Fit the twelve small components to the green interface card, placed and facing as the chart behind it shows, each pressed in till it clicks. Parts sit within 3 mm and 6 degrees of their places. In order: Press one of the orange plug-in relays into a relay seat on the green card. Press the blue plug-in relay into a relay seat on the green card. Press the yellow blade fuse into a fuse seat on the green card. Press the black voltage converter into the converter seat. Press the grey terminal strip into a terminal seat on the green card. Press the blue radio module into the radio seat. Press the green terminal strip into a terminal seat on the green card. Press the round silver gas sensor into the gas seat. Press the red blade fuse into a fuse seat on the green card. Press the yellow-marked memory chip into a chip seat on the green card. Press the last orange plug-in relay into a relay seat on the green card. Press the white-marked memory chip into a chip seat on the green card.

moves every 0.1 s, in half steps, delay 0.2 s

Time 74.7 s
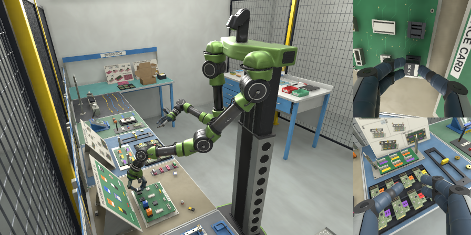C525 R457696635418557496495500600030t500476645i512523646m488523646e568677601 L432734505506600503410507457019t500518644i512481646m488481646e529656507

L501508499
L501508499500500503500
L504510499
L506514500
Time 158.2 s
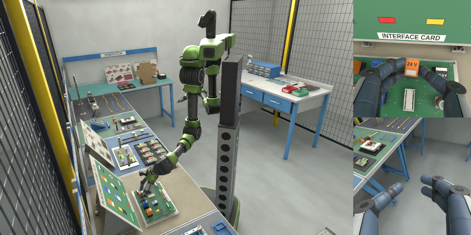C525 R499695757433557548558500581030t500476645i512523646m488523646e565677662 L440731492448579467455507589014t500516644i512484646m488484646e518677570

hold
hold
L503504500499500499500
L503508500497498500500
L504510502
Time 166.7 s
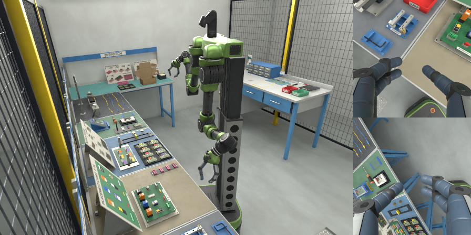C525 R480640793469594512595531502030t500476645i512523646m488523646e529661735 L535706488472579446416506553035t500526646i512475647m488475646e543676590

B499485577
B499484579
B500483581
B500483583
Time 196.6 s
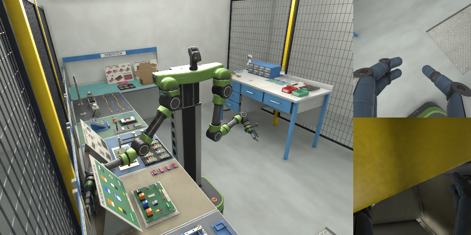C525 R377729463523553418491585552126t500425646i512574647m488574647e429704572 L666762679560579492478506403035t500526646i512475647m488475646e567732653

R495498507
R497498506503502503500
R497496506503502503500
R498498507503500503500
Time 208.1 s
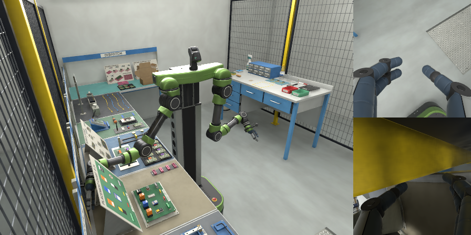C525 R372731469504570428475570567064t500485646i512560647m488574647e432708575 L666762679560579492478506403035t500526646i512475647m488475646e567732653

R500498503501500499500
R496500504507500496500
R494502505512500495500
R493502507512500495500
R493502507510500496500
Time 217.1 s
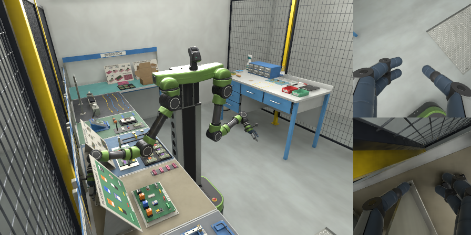C525 R367740498498596473489527596049t500487646i512559647m488548647e434712580 L666762679560579492478506403035t500526646i512475647m488475646e567732653

R503500516507502496500
R505500517509502498500
R505500517509502498500
R505502517509500498500
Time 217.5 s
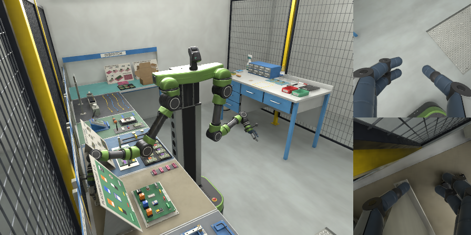C525 R367741500500597477491523597049t500487646i512559647m488548647e434712580 L666762679560579492478506403035t500526646i512475647m488475646e567732653

R505502514507500496500
R505502514507500496500
R505500514506500497500
R506500516507498499500
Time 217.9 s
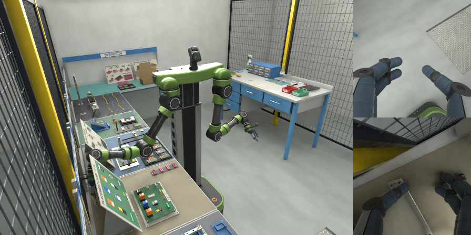C525 R368741503501598481491519598049t500487646i512559647m488548647e433711580 L666762679560579492478506403035t500526646i512475647m488475646e567732653

R506500516507498499500
R506500516507496499500
R506500516507494499500
R506500516506494500500
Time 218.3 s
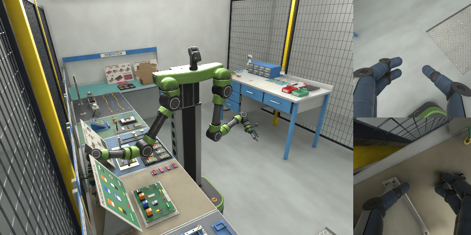C525 R369742505502599485491515598049t500487646i512559647m488548647e433711580 L666762679560579492478506403035t500526646i512475647m488475646e567732653

R508500515506494500500
R508502515506492500500
R508502515507492499500
R508502515507494499500
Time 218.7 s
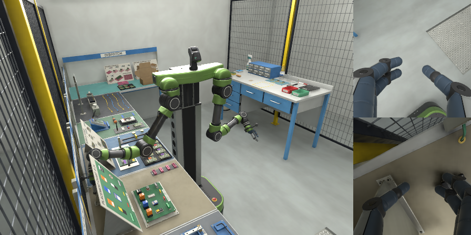C525 R370742507503599488488512599049t500487646i512559647m488548647e433712580 L666762679560579492478506403035t500526646i512475647m488475646e567732653

R508500515507494499500
R508500515506496497500
R506500513506496497500
hold
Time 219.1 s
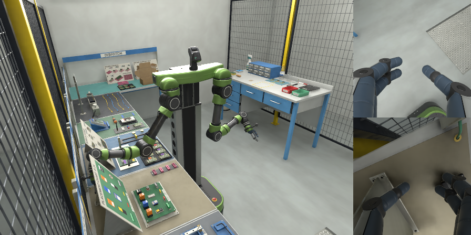C525 R371743509504600492484508598049t500487646i512559647m488548647e433711580 L666762679560579492478506403035t500526646i512475647m488475646e567732653

hold
R501498504
hold
hold
R504498502
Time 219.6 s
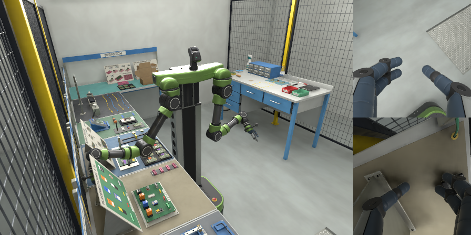C525 R371743510505600495483506598049t500487646i512559647m488548647e433711580 L666762679560579492478506403035t500526646i512475647m488475646e567732653

R507496502499500499500
R511496501497500497500
R514496501499500496500
R514498501497500494500
R514496501497500494500
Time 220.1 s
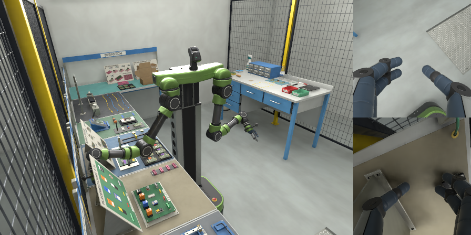C525 R372743510505600494483507598049t500487646i512559647m488548647e433712580 L666762679560579492478506403035t500526646i512475647m488475646e567732653

R508494500
R501488499
R497484500499502499500
R494482503501504499500
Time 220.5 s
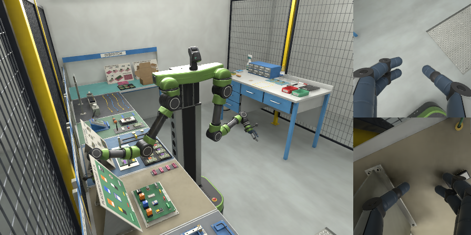C525 R374743510508599493483508598049t500487646i512559647m488548647e434712580 L666762679560579492478506403035t500526646i512475647m488475646e567732653

R500486508506506495500
R505488512508508490500
R511494515511510488500
R515496516512512486500
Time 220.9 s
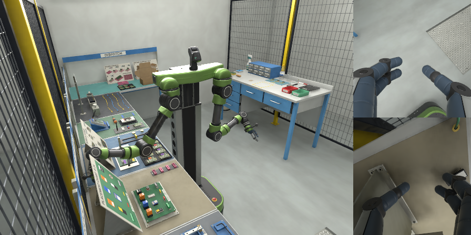C525 R374740510509599494485508599049t500487646i512559647m488548647e433711580 L666762679560579492478506403035t500526646i512475647m488475646e567732653

R518500516512512486500
R521502514509510486500
R522504515509510486500
R522506515509512486500
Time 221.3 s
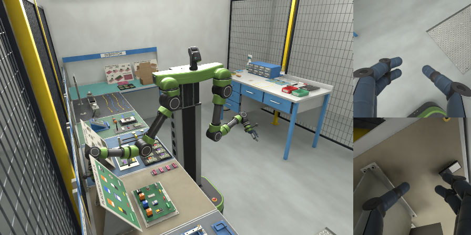C525 R376740513516599499491503600049t500487646i512559647m488548647e432710579 L666762679560579492478506403035t500526646i512475647m488475646e567732653

R518506516509514489500
R515506516509516492500
R509504516510518496500
R505502517511520498500
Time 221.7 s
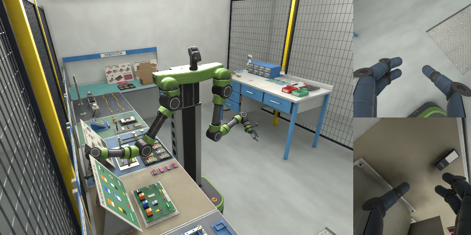C525 R379741515523597503498498600049t500487646i512559647m488548647e433711579 L666762679560579492478506403035t500526646i512475647m488475646e567732653

R501502516510520499500
R498500515508522503500
R495498515507520505500
R494498514505520506500
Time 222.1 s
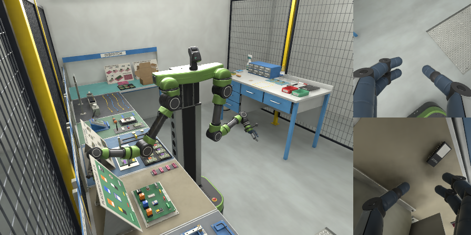C525 R380742517526596506508492599049t500487646i512559647m488548647e434712580 L666762679560579492478506403035t500526646i512475647m488475646e567732653

R494496511504516504500
R495498510504512504500
hold
hold
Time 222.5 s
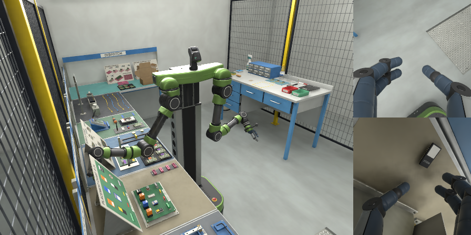C525 R379742519524597506519489598049t500487646i512559647m488548647e435713581 L666762679560579492478506403035t500526646i512475647m488475646e567732653

hold
hold
R498496504500504503500t500490500i500492500m500492500
R494496508503510506500i500489500m500488500
R491494511502516509500i500489500m500488500
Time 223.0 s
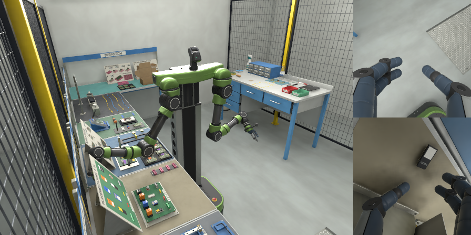C525 R378742520523597507522488597049t500487646i512559647m488548647e435713581 L666762679560579492478506403035t500526646i512475647m488475646e567732653

R488494514504520510500i500489500m500488500
R488492516504524513500i500489500m500488500
R486492518504526513500i500488500m500488500
R485492519502526514500i500488500m500495500
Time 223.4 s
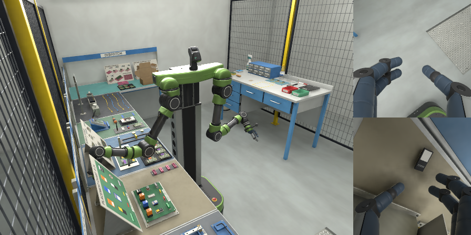C525 R377742521520598506529488595046t500478646i512547647m488534647e436714582 L666762679560579492478506403035t500526646i512475647m488475646e567732653

R485492519501524513500i500488500m500495500
R486492521499524514500i500488500
R488492519499524514500t500501500i500499500m500499500
R489492521499526514500t500508497i500496498m500494498
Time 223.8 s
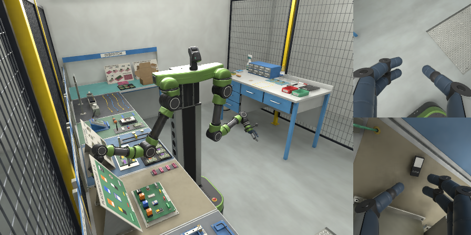C525 R374741523514599505543489590034t500477646i512533647m488525647e439716583 L666762679560579492478506403035t500526646i512475647m488475646e567732653

R489490521498526513500t500500499i500496500m500499500
R489490521498524513500t500498500
R491492519498520513500i500496501
R492494515498516510500t500502499i500498499m500497499
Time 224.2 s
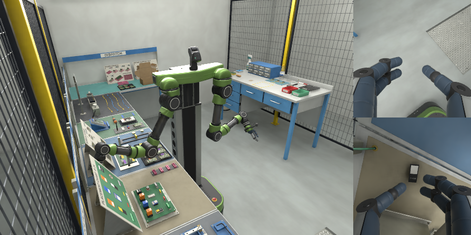C525 R372740526507600503556493583024t500482644i512526646m488520646e441719585 L666762679560579492478506403035t500526646i512475647m488475646e567732653

R495494510498510507500t500499501i500498500m500501500
R498496507498506504500m500501500
Rt500498501
Ri500499500
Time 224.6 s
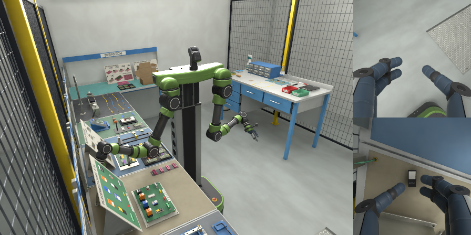C525 R370739529502600501564498577025t500479645i512523646m488520646e443720587 L666762679560579492478506403035t500526646i512475647m488475646e567732653

hold
hold
R501506501
R501514501500502500500
R501522501
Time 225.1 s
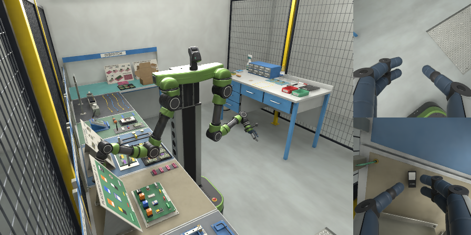C525 R370739529501600501565499576027t500477646i512522647m488522646e444721587 L666762679560579492478506403035t500526646i512475647m488475646e567732653

R500524503
R500522503
R500518503
hold
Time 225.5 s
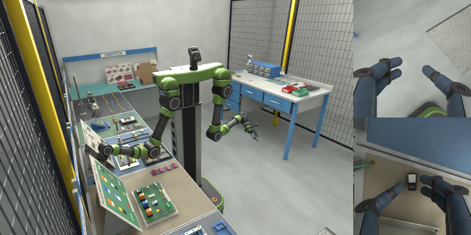C525 R370742529501600501565499576027t500477646i512522647m488522646e445721588 L666762679560579492478506403035t500526646i512475647m488475646e567732653

R501504501
hold
hold
hold
hold
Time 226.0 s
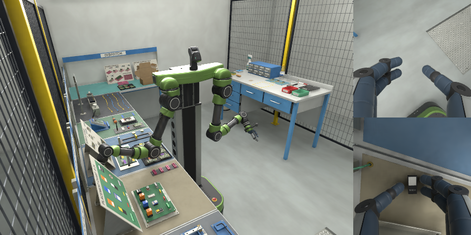C525 R370744529501600501566499576027t500478645i512522647m488522646e445722588 L666762679560579492478506403035t500526646i512475647m488475646e567732653

R501500501
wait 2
Rt500505500i500495500m500496500
hold
Rt500505500i500495500m500496500
R501502501t500505500i500495500m500496500
Rt500506500i500495500m500496500
Rt500506500i500495500m500496500
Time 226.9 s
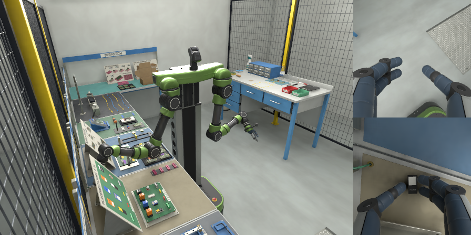C525 R370744529501600501566499576020t500481646i512517647m488518646e445722588 L666762679560579492478506403035t500526646i512475647m488475646e567732653

R503502503t500506499i500494499m500496500
Rt500503499i500498499m500499500
Rt500504498i500498499
Rm500499499
R503500503
R503496503
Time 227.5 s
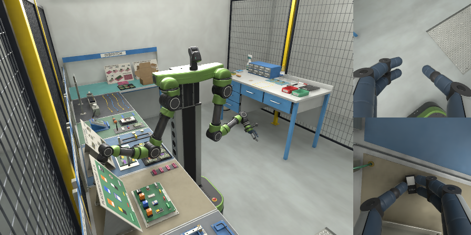C525 R370744529500600501566499576013t500484646i512513647m488515647e445722588 L666762679560579492478506403035t500526646i512475647m488475646e567732653

R503490503
R501482501
R501476501
R501472501
R501476501
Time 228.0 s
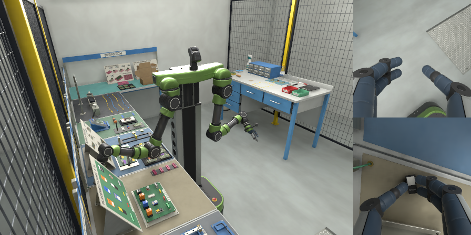C525 R370743529501600501566499576013t500484646i512514647m488515646e445722588 L666762679560579492478506403035t500526646i512475647m488475646e567732653

hold
hold
hold
hold
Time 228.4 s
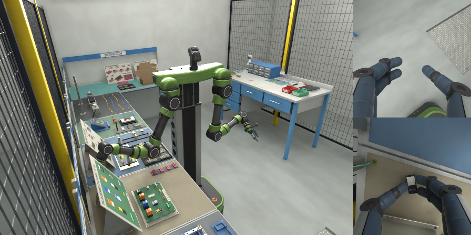C525 R370740529501600501566499576013t500484646i512514647m488515646e444721587 L666762679560579492478506403035t500526646i512475647m488475646e567732653

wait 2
R501494501 L501496501
R501482501e500484500 L501484501e500484500
R501464501e500466500 L501466501e500466500
R501444501e499450499 L501448501e501450501
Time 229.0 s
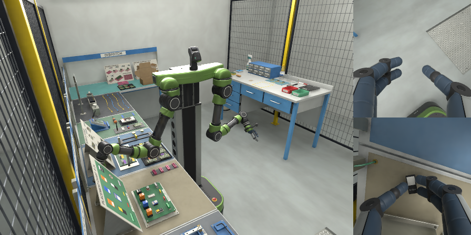C525 R370739529501600501566499576013t500484646i512514647m488515646e444721587 L666761679560579492478506403035t500526646i512475647m488475646e567732653

R500432503e496442498 L501436501e501446501
R500432503e496442498 L501436501e501444501
R501438501e499442499 L501440501e501444501
R503442503e500444500 L501444501e500444500
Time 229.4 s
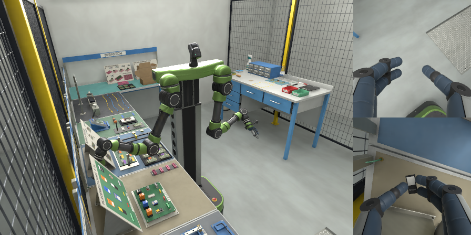C525 R370731529501600501566499576013t500484646i512514647m488515646e444714587 L666753679560579492478506403035t500526646i512475647m488475646e567726653

R503446503e501444501 L501448501e500444500
R503456503e506448503 L501458501e499444499
hold
hold
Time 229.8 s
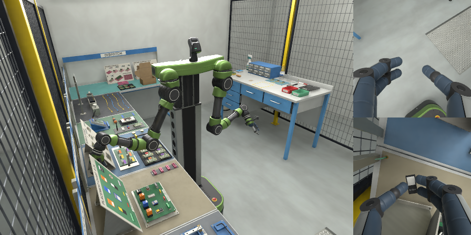C525 R370722529501600501566499576013t500484646i512514647m488515646e444705587 L666744679560579492478506403035t500526646i512475647m488475646e567717653

hold
hold
hold
R509492510501496501500
R523490522501492501500
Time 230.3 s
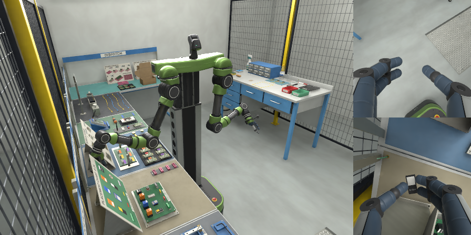C525 R370720529501600501566499576013t500484646i512514647m488515646e444701587 L666742679560579492478506403035t500526646i512475647m488475646e567712653

R549484542503484503500
R575478556504476504500
R609476558503470503500
R635474548503462503500
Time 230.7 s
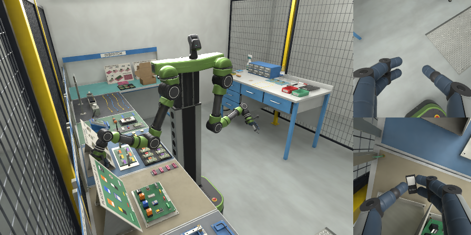C525 R374718533500600502561499579013t500484646i512514647m488515646e446702589 L666742679560579492478506403035t500526646i512475647m488475646e567712653

R652480519501456499500
R657488485503450497500
R652498454503446494500
R648506431503442494500
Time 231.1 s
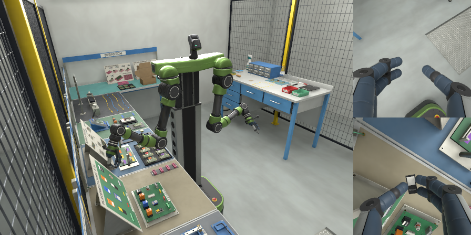C525 R395715539497600503544499590013t500484646i512514647m488515646e458708596 L666742679560579492478506403035t500526646i512475647m488475646e567712653

R640514416503440494500
R635518408502440496500 L500500503
R634526403502442496500
R631532400500442497500
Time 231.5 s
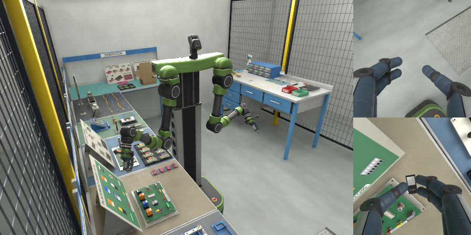C525 R418716528498600504514496599013t500484646i512514647m488515646e466710597 L666742679560580492478506403035t500526646i512475647m488475646e567712653

R626542397500444497500
R617554397499446499500
R600566404499454499500
R579572415497464500500
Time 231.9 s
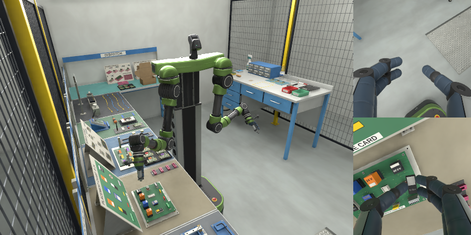C525 R438721512497600504483495598013t500484646i512514647m488515646e470710593 L666742679560580492478506403035t500526646i512475647m488475646e567712653

R554562438497474500500
R533548456497484500500
R517528477
hold
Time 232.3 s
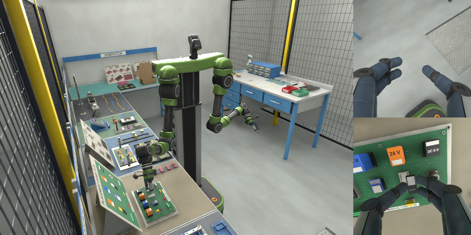C525 R450732499496600504464495593013t500484646i512514647m488515646e473709589 L666742679560580492478506403035t500526646i512475647m488475646e567712653

R503504497
hold
hold
hold
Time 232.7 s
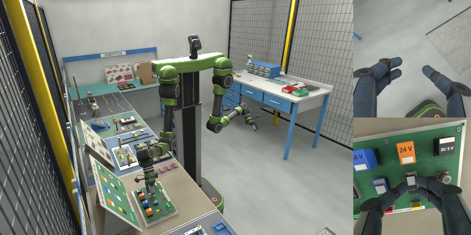C525 R452735497496600503461496592013t500484646i512514647m488515646e473709588 L666742679560580492478506403035t500526646i512475647m488475646e567712653

R500502503501500501500
R498506504
R501508504
R500508503501500501500
R500508503
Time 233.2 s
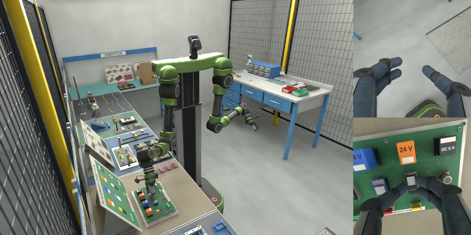C525 R452735497496600504461495592013t500484646i512514647m488515646e473709588 L666742679560580492478506403035t500526646i512475647m488475646e567712653

R500506503
R500504503
R500502503
hold
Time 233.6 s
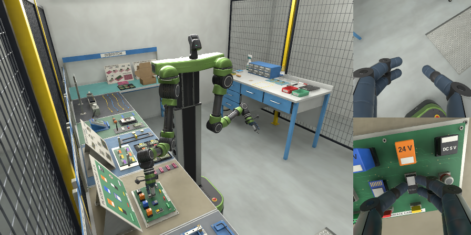C525 R452737497495600504462494592013t500484646i512514647m488515646e473709588 L666742679560580492478506403035t500526646i512475647m488475646e567712653

hold
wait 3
R497498503
hold
hold
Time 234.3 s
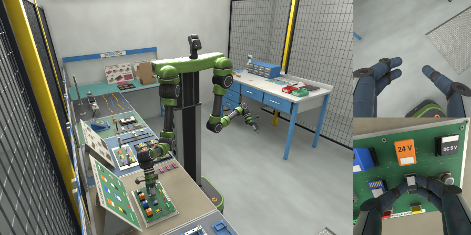C525 R452737497495600504462494592013t500484646i512514647m488515646e473709588 L666742679560580492478506403035t500526646i512475647m488475646e567712653

hold
Rt500501500
Rt500501500i500500501m500499500
Rt500498500i500502500m500502500
Rt500497500i500503500m500503500
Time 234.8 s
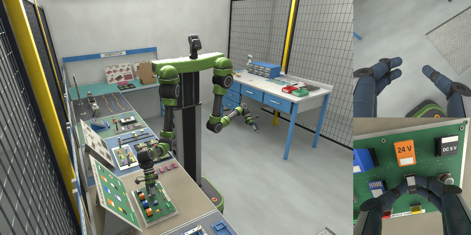C525 R452737497495600504461494592013t500484646i512514647m488515646e473709588 L666742679560580492478506403035t500526646i512475647m488475646e567712653

R500498503m500503500
Ri500504500m500501500
Ri500502500
Ri500501499
